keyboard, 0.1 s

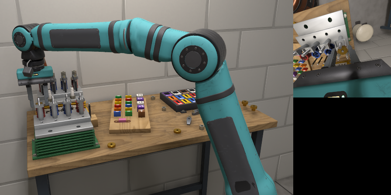R -373 373 951, 0 100 0, -94 0 -35, 36. Base. Camera 531, 0 35 94, 100 0 0

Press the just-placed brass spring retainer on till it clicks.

> r3
